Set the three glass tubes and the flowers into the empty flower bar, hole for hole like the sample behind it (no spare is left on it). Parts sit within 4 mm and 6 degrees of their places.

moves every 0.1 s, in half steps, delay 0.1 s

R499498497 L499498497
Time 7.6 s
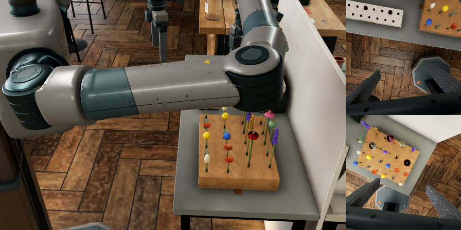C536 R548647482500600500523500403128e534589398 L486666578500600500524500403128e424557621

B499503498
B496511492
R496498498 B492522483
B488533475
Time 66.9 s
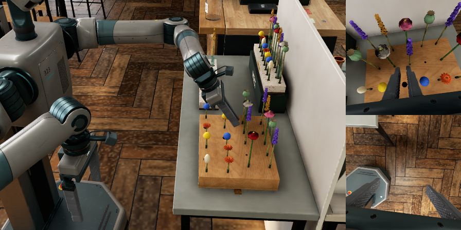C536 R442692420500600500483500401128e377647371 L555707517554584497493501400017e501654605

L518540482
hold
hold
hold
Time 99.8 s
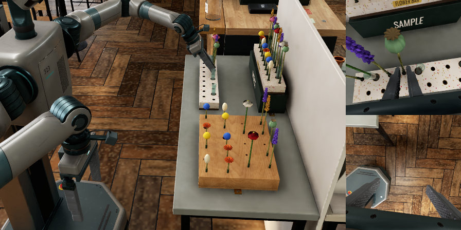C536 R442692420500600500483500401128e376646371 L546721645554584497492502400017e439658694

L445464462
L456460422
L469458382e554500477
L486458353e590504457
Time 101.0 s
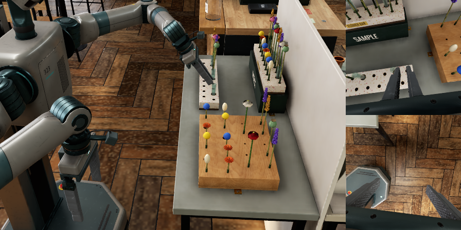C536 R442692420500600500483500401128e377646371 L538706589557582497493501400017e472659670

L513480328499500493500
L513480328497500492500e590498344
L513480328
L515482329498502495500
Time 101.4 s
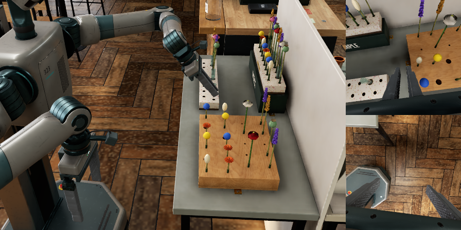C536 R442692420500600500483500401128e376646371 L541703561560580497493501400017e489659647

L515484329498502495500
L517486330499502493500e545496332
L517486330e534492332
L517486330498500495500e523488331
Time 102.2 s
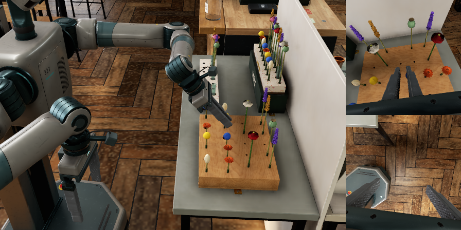C536 R442692420500600500483500401128e377647371 L547699506564577496493501400017e501656593

L531510379
L532520418
L531524455
L522520482
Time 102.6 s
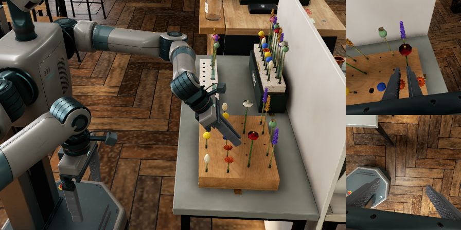C536 R442692420500600500483500401128e377647371 L551701485564577496493501400017e498657572

hold
hold
hold
hold
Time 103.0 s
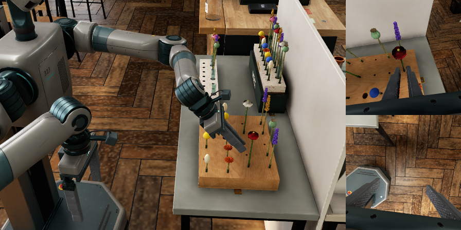C536 R442692420500600500483500401128e377647371 L554703482564577496493501400017e498658569

hold
hold
L499498506e500494500
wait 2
L497498505
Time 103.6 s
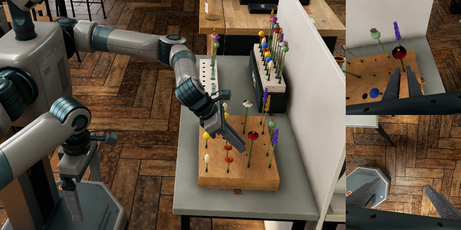C536 R442692420500600500483500401128e377646371 L554703483564576496493500400017e498658570

hold
hold
hold
L513514500
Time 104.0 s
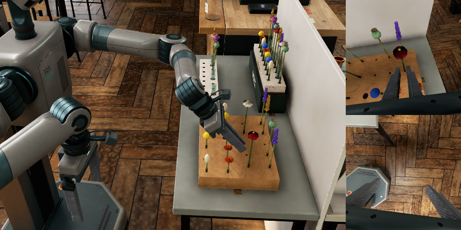C536 R442692420500600500483500401128e376646371 L554703483564577496493500400017e498657570

L527530500
L534542499
L534540499
L524528501
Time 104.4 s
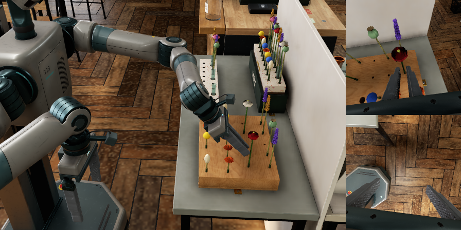C536 R442692420500600500483500401128e376646371 L558708483564577496493501400017e498660569

L515516501
hold
hold
hold
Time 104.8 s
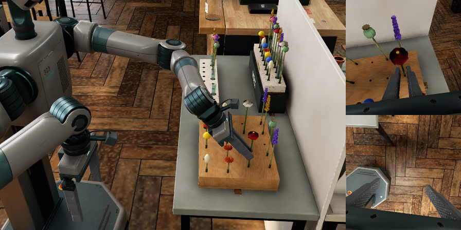C536 R442692420500600500483500401128e376646371 L561711482564577496493501400017e497662568

L499498502498500499489
hold
hold
L498498504500500500500
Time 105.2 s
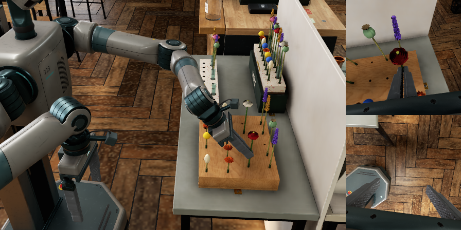C536 R442692420500600500483500401128e376646371 L561711482564576495493500400004e497662568

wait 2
L497472501
L497444501
L497408501e502444492
L496388509
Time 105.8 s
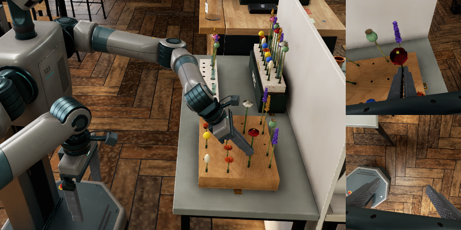C536 R442692420500600500483500401128e376646371 L561707482564576495493500400004e497660568

L493382532
L487388563
L482406605
L476420635e518460627
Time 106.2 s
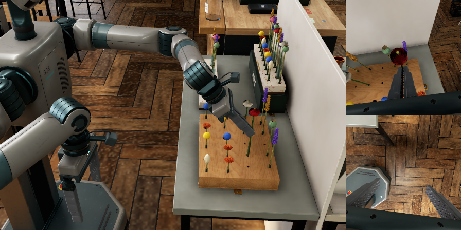C536 R442692420500600500483500401128e377646371 L560689487564576495493500400004e499650572

L473438658
L473448667
L472460674501500503500
L473468676e487490663
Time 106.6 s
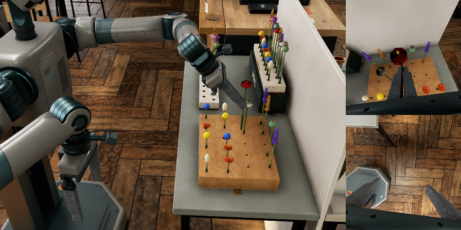C536 R442692420500600500483500401128e377647371 L557679511565576495492500400004e501645594

L475474677
L479480679501498503500
L481484680502498505500
L485488680
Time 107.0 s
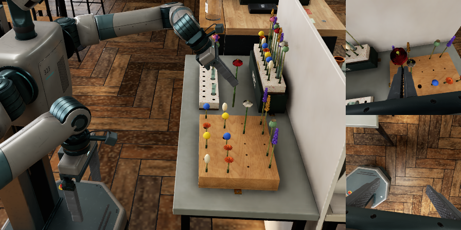C536 R442692420500600500483500401128e376646371 L553675539564577495492500400004e498644621

L487492681e437508654
L489494680501500503500e427510653
L489498680e419512647
Re504498500 L490500678501500503500e409512640
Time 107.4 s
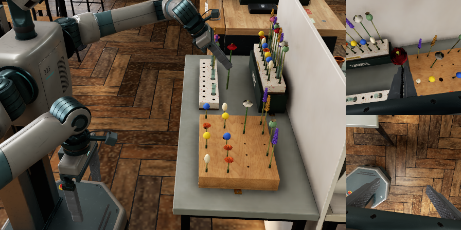C536 R442692420500600500483500401128e376646371 L552674567563578495492500400004e489646646

L490504678e401512634
L490508678
L489510677
L486512678499498502500
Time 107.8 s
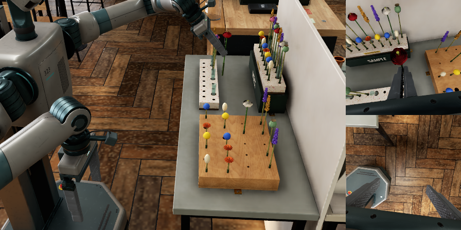C536 R442692420500600500483500401128e376647371 L551675595562578495492500400004e474648668

L481520674e383512598
L479526666
L479534641
L481544611
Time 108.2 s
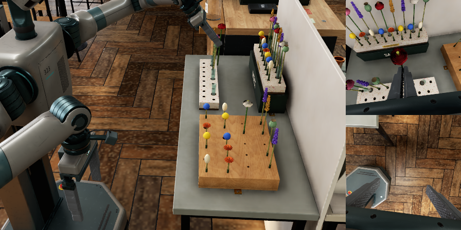C536 R442692420500600500483500401128e376646371 L549677619561579495493500400004e455650684

L488548570
L493546537
L496534513
hold
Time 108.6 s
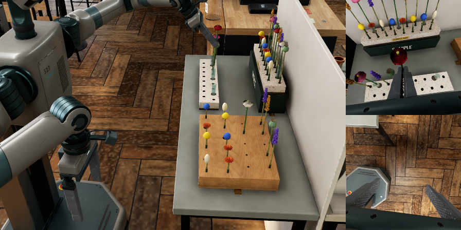C536 R442692420500600500483500401128e376646371 L547686634561579496493500400004e444652692

hold
L497500501
hold
hold
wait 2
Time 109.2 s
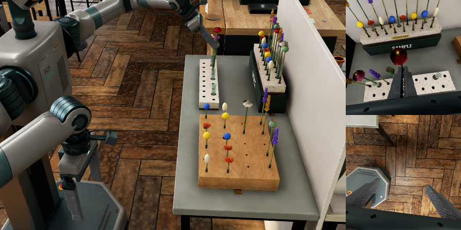C536 R442692420500600500483500401128e376646371 L546687634561579496493500400004e443653692

L499498497
hold
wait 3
L496506498
L496518498
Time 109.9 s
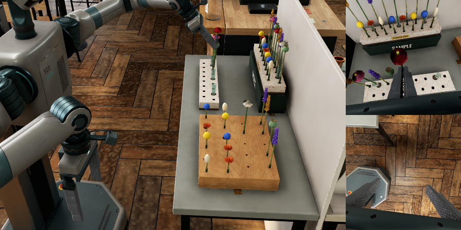C536 R442692420500600500483500401128e376646371 L547687634561579496493500400004e443653692

L496538500
L497558501
L497576501
L497588501
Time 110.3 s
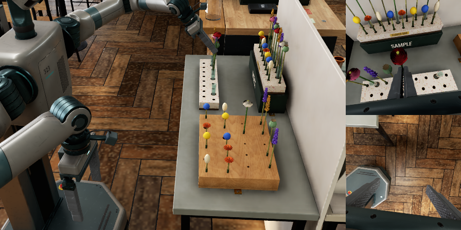C536 R442692420500600500483500401128e376646371 L546694634561579496493500400004e443654692

L498584499
L498572499
L498548499
L496528498
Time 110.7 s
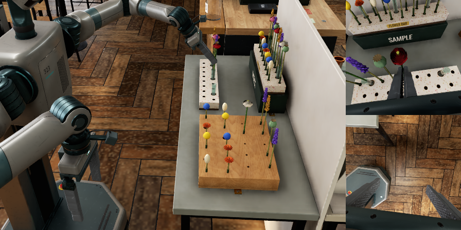C536 R442692420500600500483500401128e376646371 L546707634561579496493500400004e441657693

L497512501
L496504500500502500521
hold
hold
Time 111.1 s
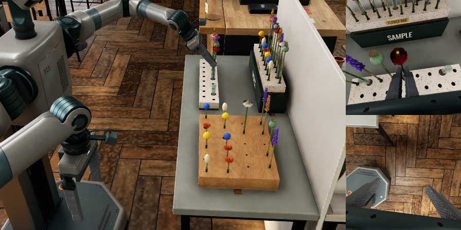C536 R442692420500600500483500401128e376646371 L546710634561579496493500400023e441658693

L498498499
hold
hold
hold
L479490501
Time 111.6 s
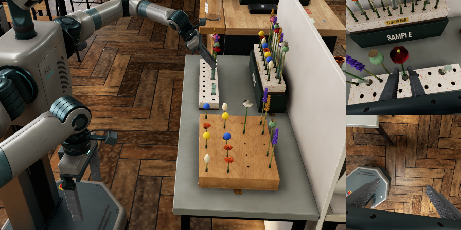C536 R442692420500600500483500401128e376646371 L546710634561579495492500400025e441658693

L462480501
L450474489
L451470469
L463472426
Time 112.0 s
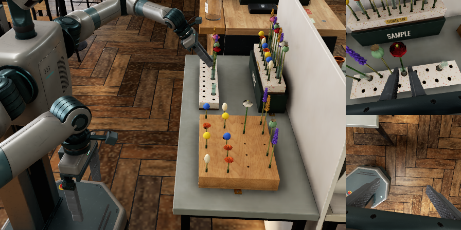C536 R442692420500600500483500401128e376646371 L541707633561579495492500400025e438657694

L476472386500500500493e574506463
L492474353501500498500e610508440
L503474339e631512420
Re503506499 L511476332e642512403
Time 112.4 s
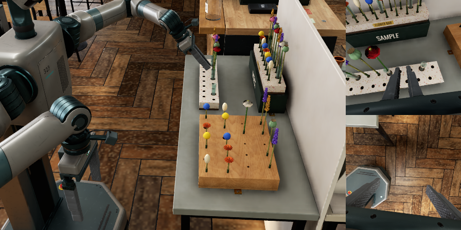C536 R442692420500600500483500401128e376646371 L537703615562579495492500400018e446658690

L514478331499500497500e642510389
Re504508500 L519478331
L523478331499500497500
L528480331499500497500
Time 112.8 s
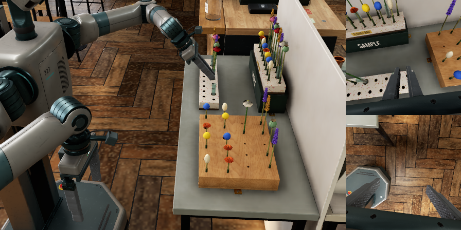C536 R442692420500600500483500401128e377647371 L540700589562578496493500400018e468659674

L529484332
L532486331500500496500
L534490332
L536494333
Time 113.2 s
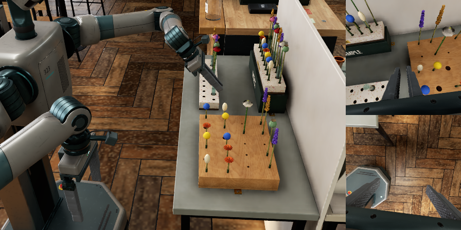C536 R442692420500600500483500401128e377647371 L545698561563577496493500400018e487660650

L537502338e560500342
L540510355
L542520378
L541528417
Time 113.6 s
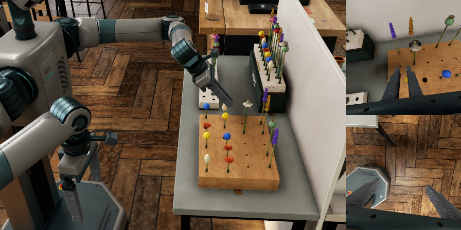C536 R442692420500600500483500401128e376647371 L552698536564577496493501400018e497660625

L535530452
L524524483
hold
hold
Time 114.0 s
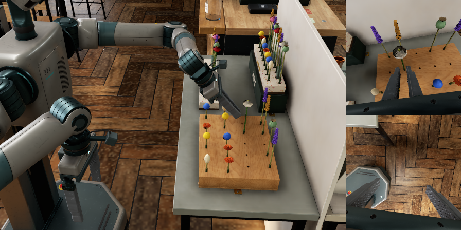C536 R442692420500600500483500401128e377647371 L557703528564577496493501400018e500662613

hold
L499498502
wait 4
L498498504
hold
hold
L512516504
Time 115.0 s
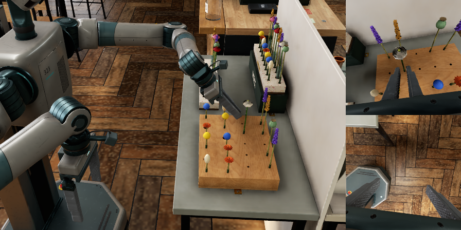C536 R442692420500600500483500401128e376647371 L558703528564577496493500400018e500663614

L526532502
L535544502
L533542501
L526528502
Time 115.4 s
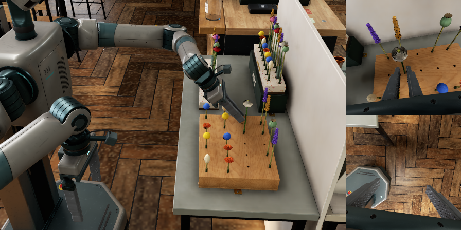C536 R442692420500600500483500401128e376647371 L561707528564577496493501400018e499665613

L514516503
hold
L501502503
L499500502
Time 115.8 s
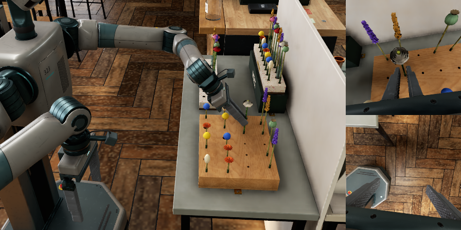C536 R442692420500600500483500401128e376647371 L564711528564577496493501400018e499667612

L499498502498500499489
hold
hold
hold
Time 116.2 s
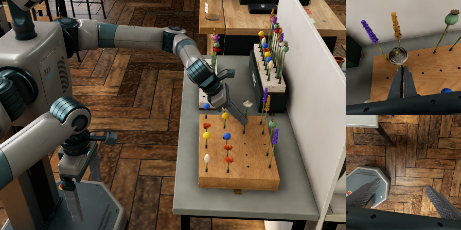C536 R442692420500600500483500401128e376647371 L564712527564576495493500400004e499667613

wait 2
L499474502
L499448502e505464494
L498410504
L495384506
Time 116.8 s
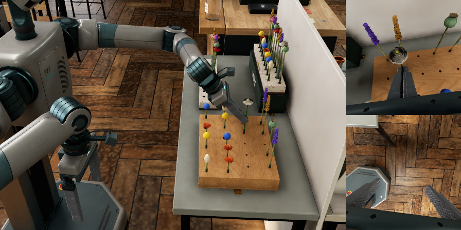C536 R442692420500600500483500401128e376647371 L564709527564576495493500400004e499666613

L489374526
L482380549502500501500
L471398586e486446573
Re504494502 L460418617501500503500e476456599
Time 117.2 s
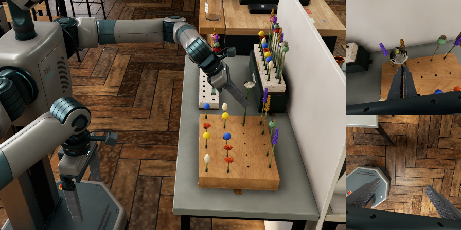C536 R442692420500600500483500401128e376647371 L563691530564576495493500400004e500656615

L453436640e464470627
Re504502500 L450456651500500504500e453482637
L451466659
L452476661
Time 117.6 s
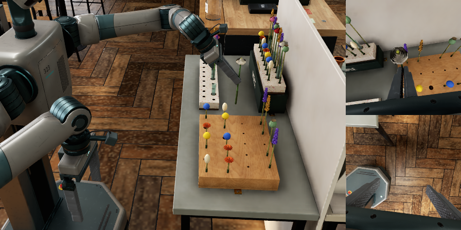C536 R442692420500600500483500401128e376645371 L557679550564577495492500400004e495649633

L454480662500500504500
L455486663
L458500662
L462514655503498504500e401508623
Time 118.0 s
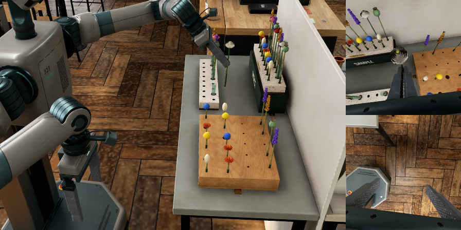C536 R442692420500600500483500401128e376646371 L550676575562578495492500400004e484649656

L469534632
L475552601
L483558561
L491554531
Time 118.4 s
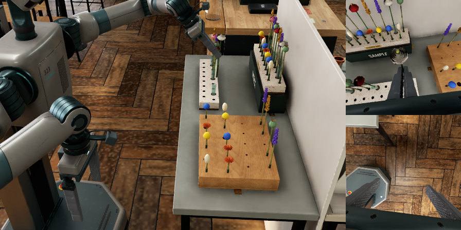C536 R442692420500600500483500401128e376647371 L545680597561579496493500400004e469652673

L496538513
hold
hold
hold
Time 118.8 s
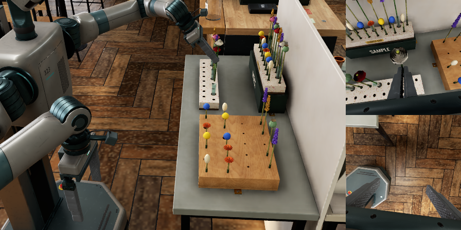C536 R442692420500600500483500401128e377647371 L544687601561579496493501400004e465655677

hold
L498508499498500499500
L496520498
L496540498
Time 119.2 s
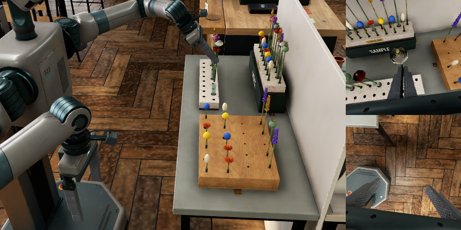C536 R442692420500600500483500401128e377647371 L544688601561579496493500400004e465655677

L496558498
L497578501
L497588501
L499584502
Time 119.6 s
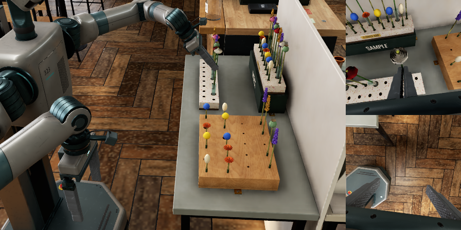C536 R442692420500600500483500401128e377647371 L544698601561579496493500400004e464659678

L498572499
L498548499
L497528501
L497512501
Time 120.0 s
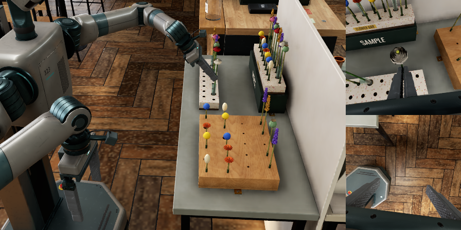C536 R442692420500600500483500401128e377647371 L544709601561579496493500400004e463664678

L497504501500500500520
hold
hold
hold
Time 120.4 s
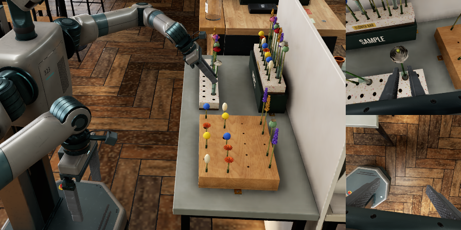C536 R442692420500600500483500401128e377647371 L544710601561579496493500400024e463665678

hold
hold
hold
hold
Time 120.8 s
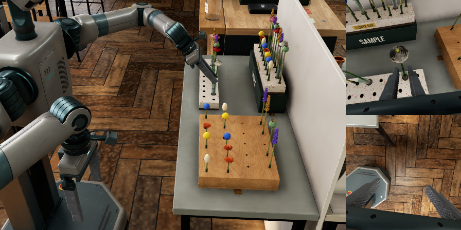C536 R442692420500600500483500401128e377647371 L544710601561579496493500400024e463665678

hold
L479490503e491488509
L460480500
L448470488
L452466465500500500493
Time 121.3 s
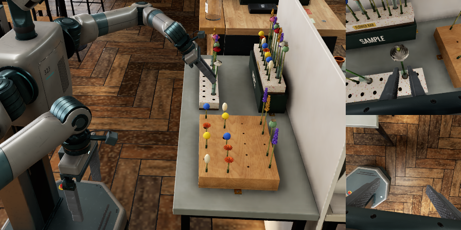C536 R442692420500600500483500401128e377646371 L542709601561579496493500400024e462663679

L480464423499500502500
L510462385500500504500
L543464358e621496372
L565470349502500505500e623492355
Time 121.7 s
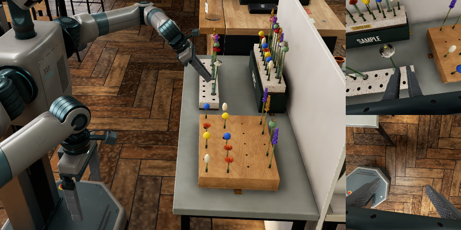C536 R442692420500600500483500401128e376646371 L537703591561579495493500400017e468663673

L580478347502500505500e612490350
L586486348501500507500e600492342
L591496351e587496338
L594504350500500504500e574496336
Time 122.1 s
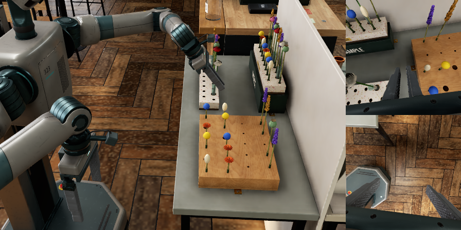C536 R442692420500600500483500401128e377646371 L549700567558581496493500400017e487661650

L593518352500502504500e561504336
L589530355e549508337
L581546366499500502500e536518346
L574556385e523520367
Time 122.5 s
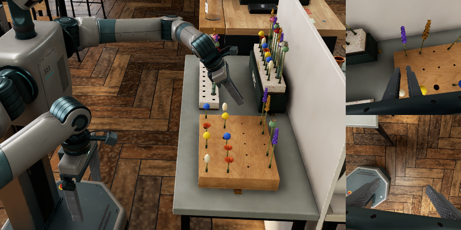C536 R442692420500600500483500401128e376646371 L564702543555584497493501400017e497661624

L560558418e512528399
L547552454e505524436
L529538481e501520467
L515520496e499512488
